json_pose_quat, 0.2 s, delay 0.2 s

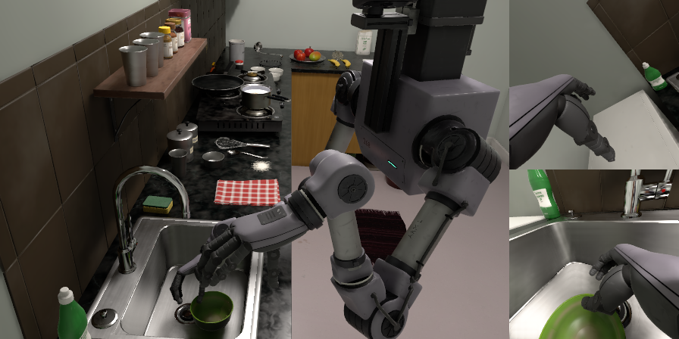R 555 -153 776, 15 66 -74, 98 -19 2, 42, tips 15 18 124, 23 75 126, 5 75 125, -13 75 122, -34 76 109. L 525 329 1281, 32 10 -94, -94 12 -30, 96, tips 15 12 123, 26 -105 124, 5 -106 125, -16 -106 122, -40 -102 103. Base. Camera 662 848 1762, -25 -84 -47, -96 28 2
{"right": {"position": [0.555, -0.153, 0.776], "rotation": [0.222, -0.716, -0.596, -0.286], "gripper": 0.042, "thumb": [0.015, 0.018, 0.124], "index": [0.023, 0.075, 0.126], "middle": [0.005, 0.075, 0.125], "ring": [-0.013, 0.075, 0.122], "little": [-0.034, 0.076, 0.109]}, "left": {"position": [0.525, 0.329, 1.281], "rotation": [0.154, -0.660, 0.732, -0.069], "gripper": 0.096, "thumb": [0.015, 0.012, 0.123], "index": [0.026, -0.105, 0.124], "middle": [0.005, -0.106, 0.125], "ring": [-0.016, -0.106, 0.122], "little": [-0.040, -0.102, 0.103]}, "base": [0.000, 0.000, 0.000]}

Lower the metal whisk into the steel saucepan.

{"right": {"position": [0.551, -0.168, 0.857], "gripper": 0.043, "thumb": [0.015, 0.017, 0.125], "index": [0.023, 0.076, 0.126], "ring": [-0.013, 0.076, 0.122], "little": [-0.035, 0.077, 0.109]}, "left": {"position": [0.524, 0.328, 1.281]}}
